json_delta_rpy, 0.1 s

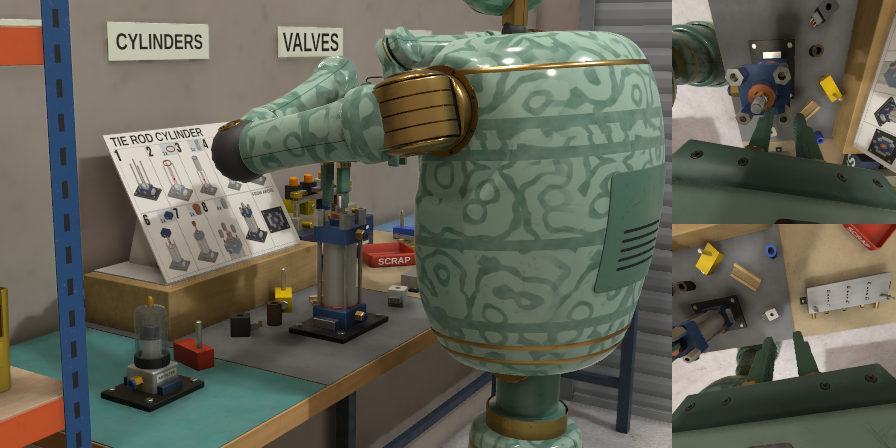R 420 -201 281, -1 0 -100, 20 -98 0, 25. L 404 1 227, 0 0 -100, 99 -10 0, 27. Base. Camera -668 1210 506, 65 -73 -20, -75 -66 0

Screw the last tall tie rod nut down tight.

{"left": {"position": {"x": 0.5, "y": -0.8, "z": 1.0}, "rotation": {"roll": 0.0, "pitch": 0.0, "yaw": 9.6}, "grip": 0.29}}
